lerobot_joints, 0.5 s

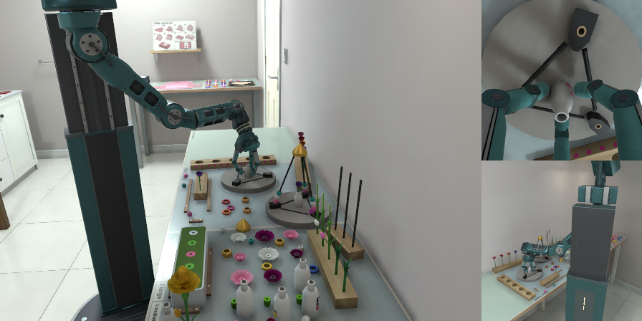R joints -97 37 55 -40 -85 -99, 87 512 49, 0 0 -100, -96 -29 0, 36, tips 0 -26 152, 22 13 152, -23 13 152. Torso joints 724. Base. Camera 1307 -66 620, -85 38 -36, 42 91 -3
{"j1.pos": -97.2, "j2.pos": 36.9, "j3.pos": 55.1, "j4.pos": -39.6, "j5.pos": -85.4, "j6.pos": -98.5, "grip.pos": 24, "thumb_x.pos": 0.0, "thumb_y.pos": -26.2, "thumb_z.pos": 152.4, "index_x.pos": 22.4, "index_y.pos": 12.9, "index_z.pos": 152.4, "middle_x.pos": -22.7, "middle_y.pos": 13.1, "middle_z.pos": 152.2, "t1.pos": 723.8, "forward.pos": 0.0, "left.pos": 0.0, "turn_left.pos": 0.0}

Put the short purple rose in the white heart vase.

{"j1.pos": -97.2, "j2.pos": 35.9, "j3.pos": 67.2, "j4.pos": -39.5, "j5.pos": -93.7, "j6.pos": -106.0, "grip.pos": 24, "thumb_x.pos": 0.0, "thumb_y.pos": -26.6, "thumb_z.pos": 152.4, "index_x.pos": 22.7, "index_y.pos": 12.8, "index_z.pos": 152.4, "middle_x.pos": -23.2, "middle_y.pos": 13.3, "middle_z.pos": 152.3, "t1.pos": 723.8, "forward.pos": 0.0, "left.pos": 0.0, "turn_left.pos": 0.0}
